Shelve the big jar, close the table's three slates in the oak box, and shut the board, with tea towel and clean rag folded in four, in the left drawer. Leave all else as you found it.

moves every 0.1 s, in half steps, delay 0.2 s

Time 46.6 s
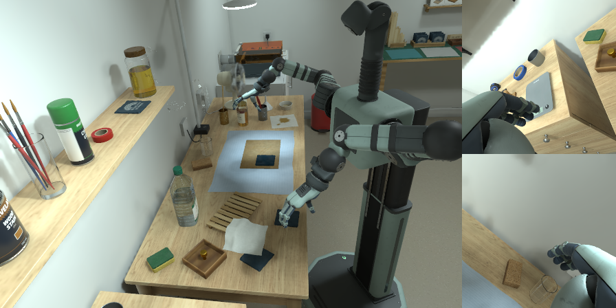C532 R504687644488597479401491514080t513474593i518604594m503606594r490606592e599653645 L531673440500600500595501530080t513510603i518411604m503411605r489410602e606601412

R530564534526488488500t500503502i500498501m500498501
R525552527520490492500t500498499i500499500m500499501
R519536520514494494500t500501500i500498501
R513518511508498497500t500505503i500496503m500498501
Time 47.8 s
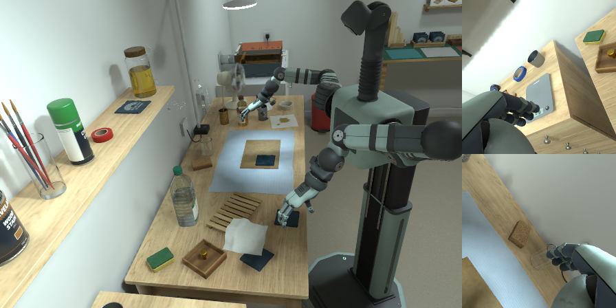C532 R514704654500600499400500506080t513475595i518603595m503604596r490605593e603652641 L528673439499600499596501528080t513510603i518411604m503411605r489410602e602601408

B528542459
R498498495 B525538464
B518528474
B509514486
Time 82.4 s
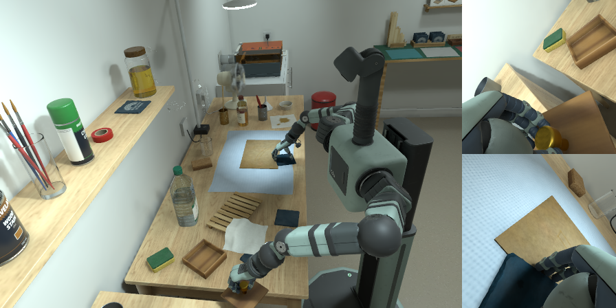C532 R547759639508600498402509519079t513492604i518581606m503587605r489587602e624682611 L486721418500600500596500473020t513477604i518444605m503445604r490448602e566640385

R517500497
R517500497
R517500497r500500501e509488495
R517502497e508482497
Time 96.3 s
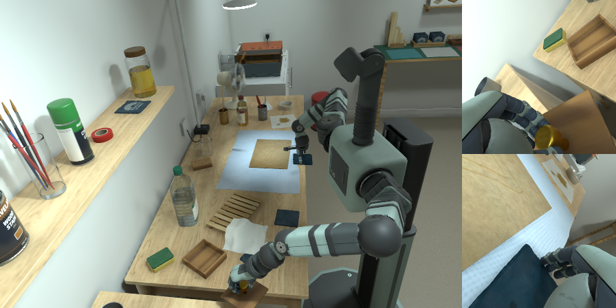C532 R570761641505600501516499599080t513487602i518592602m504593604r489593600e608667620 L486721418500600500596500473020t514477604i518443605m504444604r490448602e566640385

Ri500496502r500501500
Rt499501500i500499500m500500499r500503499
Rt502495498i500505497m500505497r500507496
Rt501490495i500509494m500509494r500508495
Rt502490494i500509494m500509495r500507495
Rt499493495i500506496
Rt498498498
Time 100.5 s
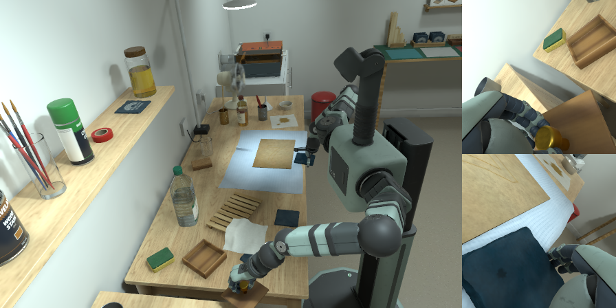C532 R580765639494600501518500598080t513480599i518599599m504598601r489599597e621662613 L486721418500600500596500473020t513477604i518444605m504444605r490448602e566640385

Rt500508503i500489505m500492503
Rt500510503i500489504m500495501r500492502
Rt500511503i500490504m500498501r500493501
Rt500509502i500493502m500498500
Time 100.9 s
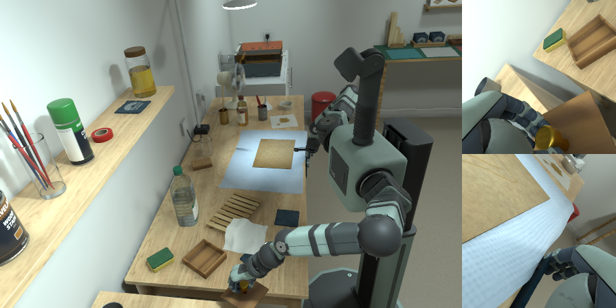C532 R580765639494600501518500598080t512488602i518589604m504587606r489588602e621662613 L486721418500600500596500474020t514477604i517443605m504445604r490448602e566640385

Rt500496499i500501500m500500499r500501500
Rt500497499i500502499m500500499
Rt500499500i500502499m500499499r500502500
Rt500501501i500501500m499500500r500501500
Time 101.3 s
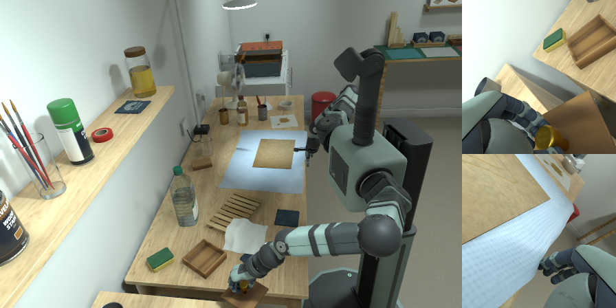C532 R580765639494600501518500598080t512492603i518585605m504586605r489585602e621662613 L486721418500600500596500473020t514477604i517443605m504445604r490448602e566640385

hold
Rm500501500
hold
hold
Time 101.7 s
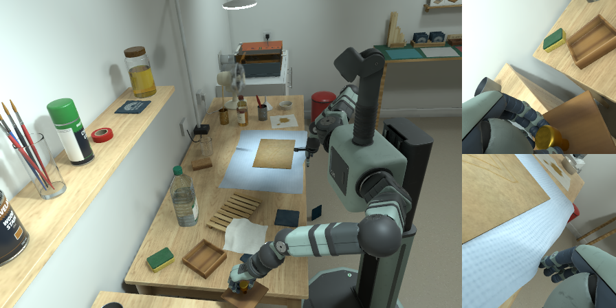C532 R580765639494600501518500598080t512493604i518586605m503586605r489586602e621662613 L486721418500600500596500473020t514477604i517443605m504445604r490448602e566640385

hold
hold
hold
R513496500t500498499i500501499m500502500r500502500
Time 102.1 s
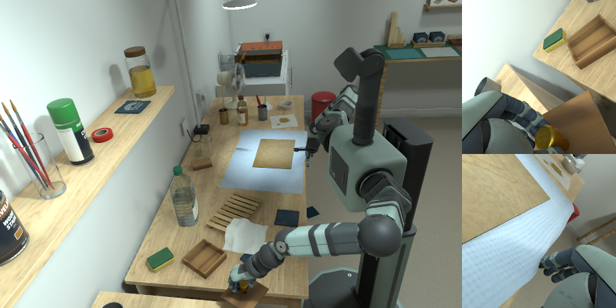C532 R580765639494600501518500598080t512493604i518586605m504586605r489586602e621662613 L486721418500600500596500473020t514477604i517443605m504445604r490448602e566640385

R529492499e506472492
R545488499t500495498i500505498m500505499r500505499e500452491 Lt501482495
R555486500496498500500e494442490
R561490503489494499500m500503500e486440491
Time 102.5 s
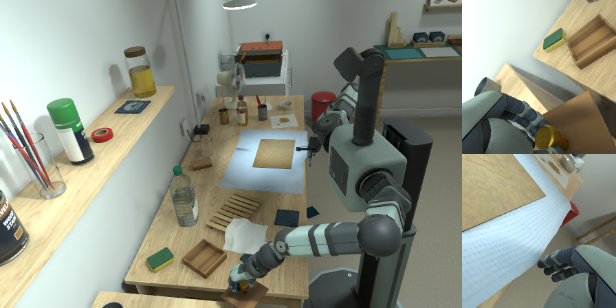C532 R585763639494600501518500598080t512491603i518587604m504588605r489588602e622656612 L486721418500600500596500473020t514477604i517443605m504445604r490448602e566640385

R562494505482492500500m500501500e478446496
R562498505478490500500e471454500
R562498505479490499500e464466505
R562498505479490499500e471476504
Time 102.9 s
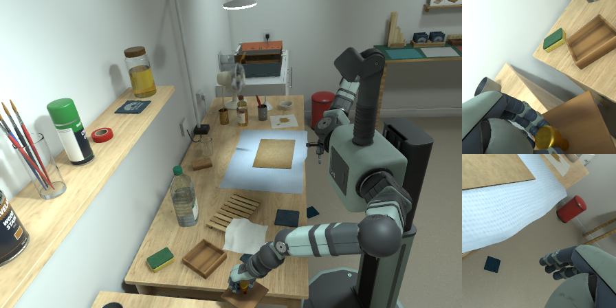C532 R598762639495599488512512598080t512488602i518591603m503591604r489591601e617645611 L486721418500600500596500473020t513477604i517443605m504445604r490448602e566640385

R562496505479490499500e489486499
R564496506479490499500
R562498505479490499500
R549498504482492500500
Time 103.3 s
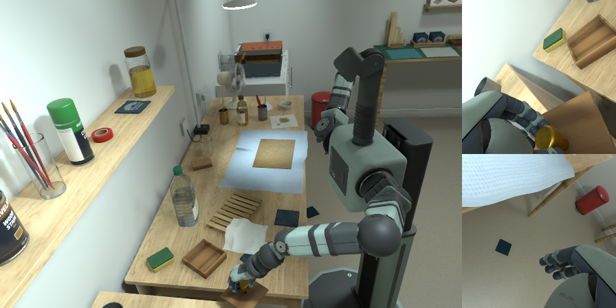C532 R612761640498596472505528596080t512488602i518591603m503591604r489591601e614641611 L486721418500600500596500473020t513477604i517443605m504445604r490448602e566640385

R534498503487496500500
R520500501494498499500
hold
hold
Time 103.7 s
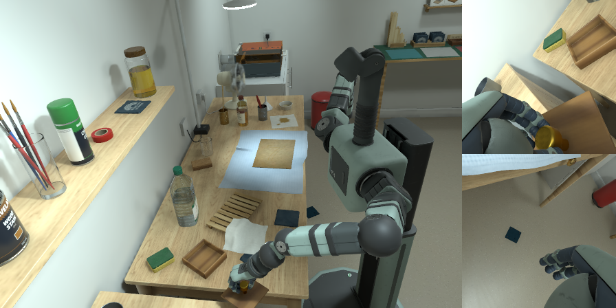C532 R620761640499593462501538593080t512488602i518591603m503591604r489591601e615642611 L486721418500600500596500473020t513477604i517443605m504445604r490448602e566640385

hold
B498497498
B491488492
B482475485
B475464478
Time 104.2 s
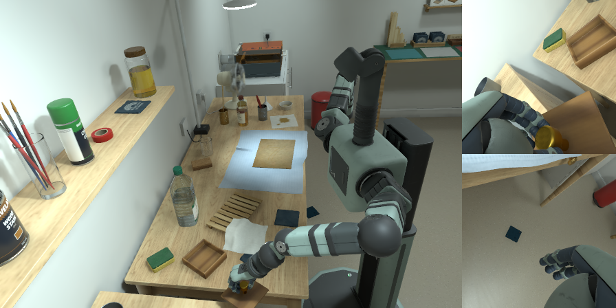C532 R620761640500593463502537593080t512488602i518591603m503591604r489591601e617642613 L486722419501600500596500473020t513477604i517443605m504445604r490448602e566640387

R507508512 B470457474
B468455472
B470457474
B475465479
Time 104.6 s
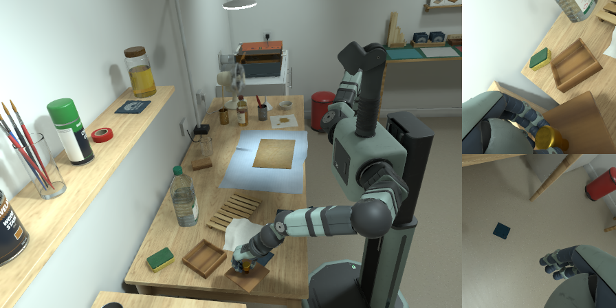C532 R640762657497593463508537592080t512488602i518591603m503591604r489591601e636642631 L491721446500600500594500466020t513477604i517443605m504445604r490448602e568640410

B483476485
B492489493
hold
hold
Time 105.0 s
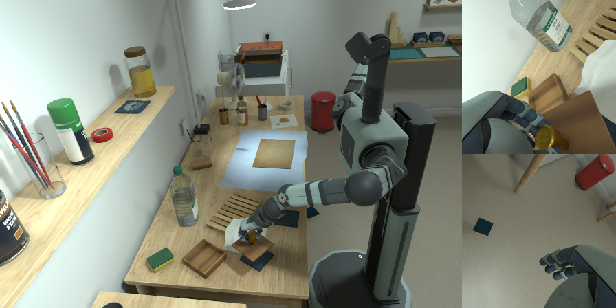C532 R657762671494593463513538592080t512488602i518591603m503591604r489591601e648642642 L496721468500600499592500461020t513477604i517443605m504445604r490448602e570640424

hold
hold
hold
hold
